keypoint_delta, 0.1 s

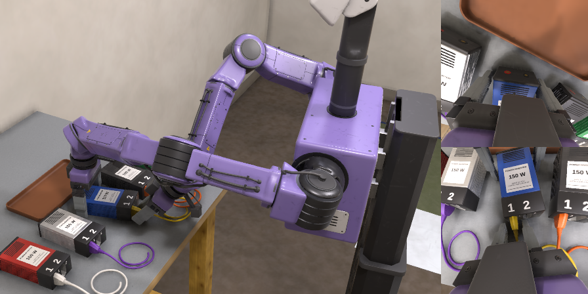R -167 942 1108, -64 76 11, 16 0 99, 34. L -312 943 1154, 0 100 0, 17 0 99, 94. Camera 964, 2 55 84, 100 -4 0

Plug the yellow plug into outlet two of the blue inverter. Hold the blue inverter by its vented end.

R500500500506500534495500466 L501500500493500461506500539
